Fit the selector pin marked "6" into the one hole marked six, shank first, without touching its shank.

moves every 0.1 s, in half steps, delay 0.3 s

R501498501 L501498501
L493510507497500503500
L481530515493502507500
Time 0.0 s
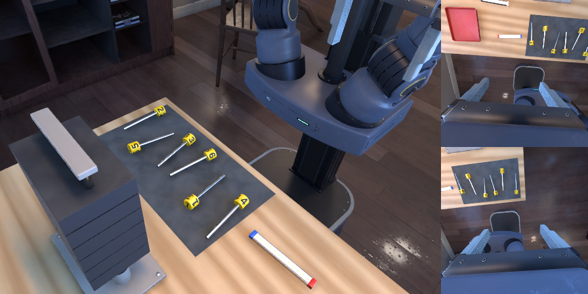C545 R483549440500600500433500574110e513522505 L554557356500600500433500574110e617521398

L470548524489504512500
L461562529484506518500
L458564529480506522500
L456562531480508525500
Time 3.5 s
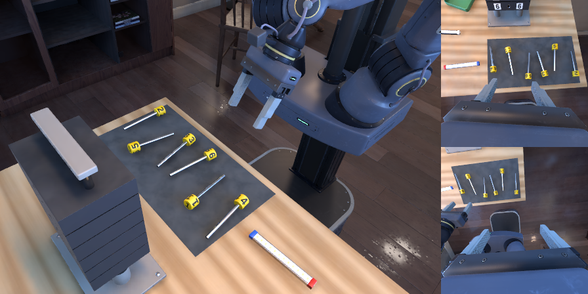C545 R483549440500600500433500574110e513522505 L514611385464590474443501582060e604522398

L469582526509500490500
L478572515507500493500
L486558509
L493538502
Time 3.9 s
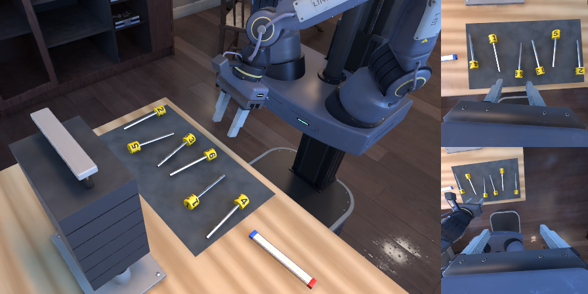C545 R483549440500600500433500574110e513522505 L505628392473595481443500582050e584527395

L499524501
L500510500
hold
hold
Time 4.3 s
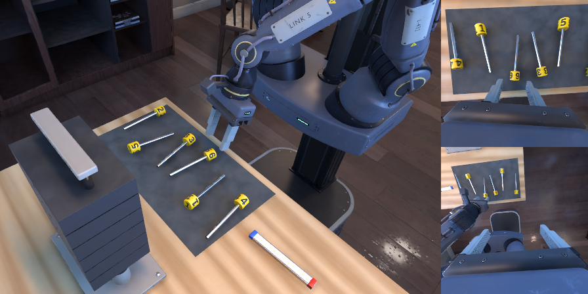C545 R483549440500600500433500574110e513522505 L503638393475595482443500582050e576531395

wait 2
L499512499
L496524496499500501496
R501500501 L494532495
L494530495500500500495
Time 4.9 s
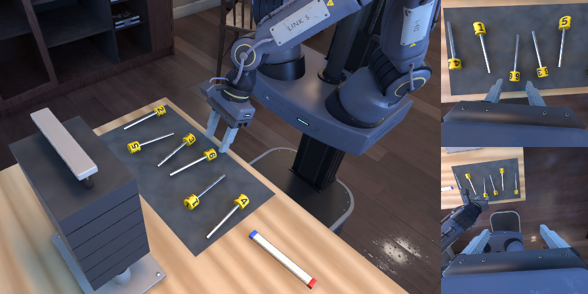C545 R483549440500600500433500574110e513522505 L503639393475595482443500582050e575531395

L494524495
L496520496
L499512499
L500506500
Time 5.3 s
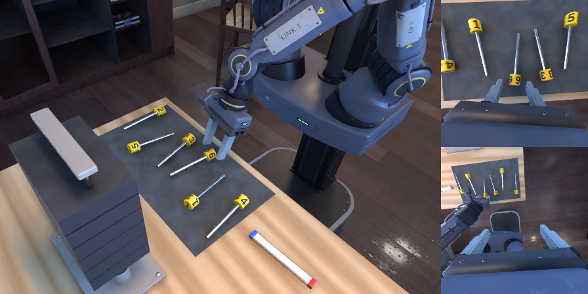C545 R483549440500600500433500574110e513522505 L501645391474595482443500582045e570534395

hold
hold
L503500500499500501460
L503500500499500501460
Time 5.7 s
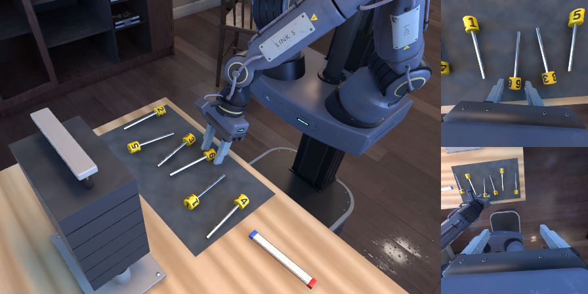C545 R483549440500600500433500574110e513522505 L500648391474595482443500582045e569535395

L501500501500500500460
hold
hold
L501498501500500500469
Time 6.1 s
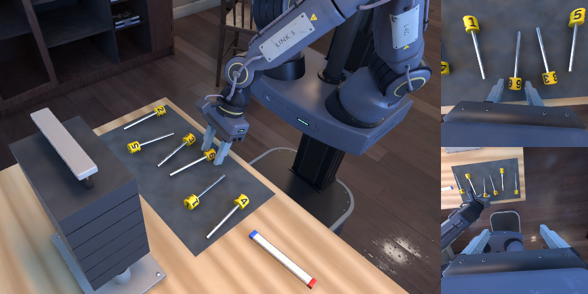C545 R483549440500600500433500574110e513522505 L500648391474595482443500582045e569535395

hold
hold
hold
hold
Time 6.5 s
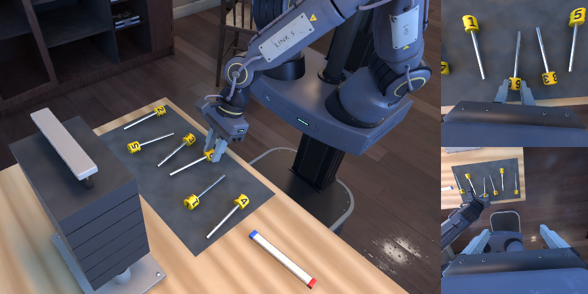C545 R483549440500600500433500574110e513522505 L500648391475595482443500582023e569535395

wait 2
L501486499
L501472496
L498454487
L493444478499498501500
L488440462497494503500
L483440447496492504500
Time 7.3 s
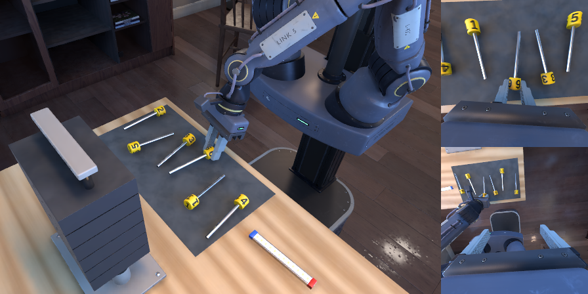C545 R483549440500600500433500574110e513522505 L500644390475595482443500582023e572533394

L477444436497490506500
L473452431497490506500
L470460425495488506500
L469468427495490506500
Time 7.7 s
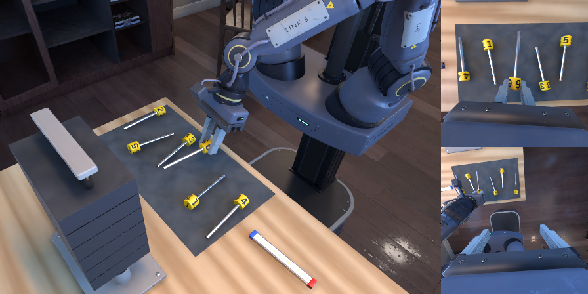C545 R483549440500600500433500574110e513522505 L497632381473594479439500580023e577532391

L469476435496492504500
L472484448497494503500
L477490463
L485494478
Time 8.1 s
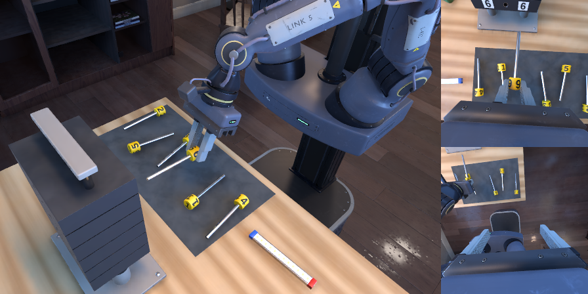C545 R483549440500600500433500574110e513522505 L490624366471593475434500575023e576534388

L491496489499500501500
L497498495e497508492
L500498497
hold
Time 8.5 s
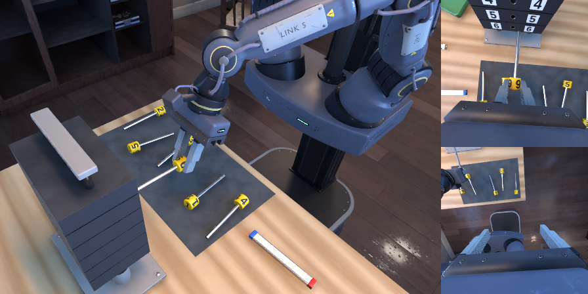C545 R483549440500600500433500574110e513522505 L486623359471592474432500573023e573537386

hold
hold
hold
L501500501
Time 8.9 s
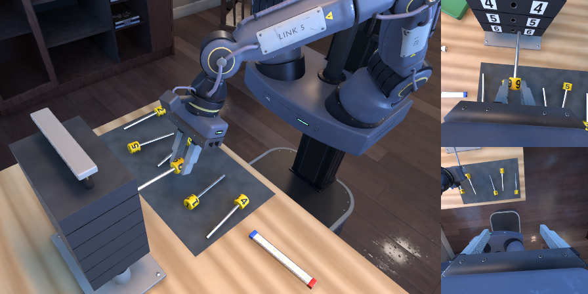C545 R483549440500600500433500574110e513522505 L485623358471592473432500573023e573538385

L501504499
L503506497
L503508494
L503508494
L503508494
L503506497
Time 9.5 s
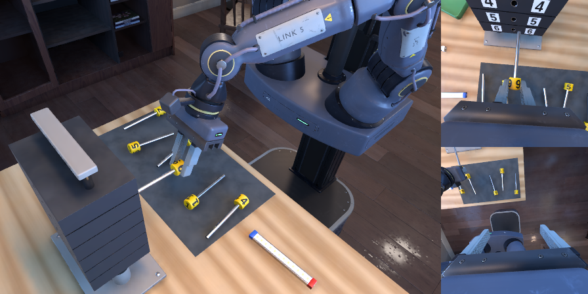C545 R483549440500600500433500574110e513522505 L485624358471592473432500573023e573538385

L503506497
L504508496
L503508494
L503506494
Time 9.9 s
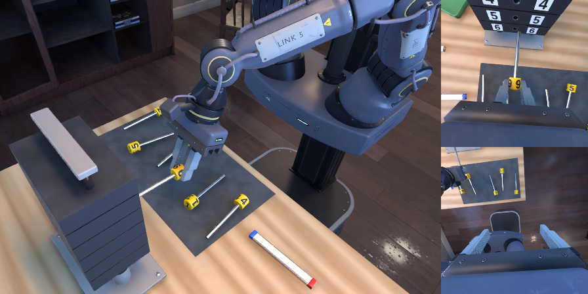C545 R483549440500600500433500574110e513522505 L485626357471592473432500573023e572539384

L500506494
L500506494
L500506494
L501504493
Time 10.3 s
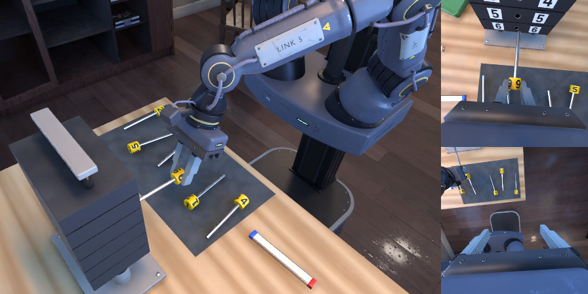C545 R483549440500600500433500574110e513522505 L485628355471592473432500573023e572540384

L498504493
L495502493
L494500495
L494498495
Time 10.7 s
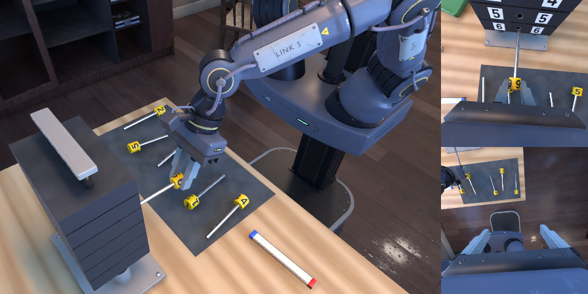C545 R483549440500600500433500574110e513522505 L485630354471592473432500573023e571541383

L493496493
L494496492
L493498493
L494498495
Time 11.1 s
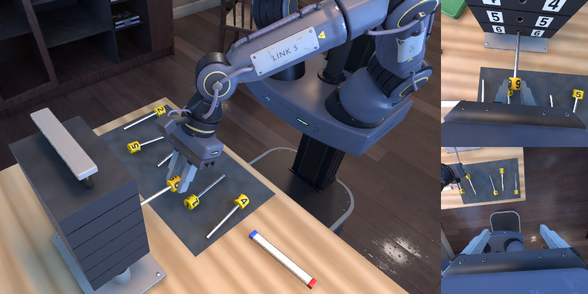C545 R483549440500600500433500574110e513522505 L483630352471592473432500573023e570542382

hold
hold
hold
L496498496500500500500
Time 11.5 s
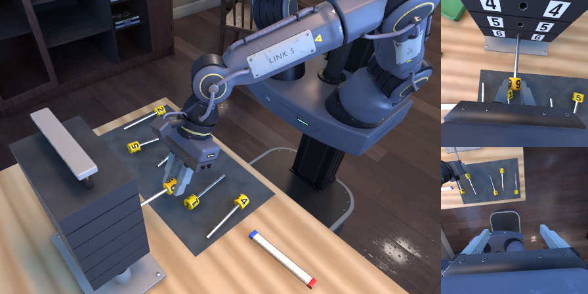C545 R483549440500600500433500574110e513522505 L482630351471592473432500573023e569543382

L488498489
L479498481
L473498476
L470498473
L467498471
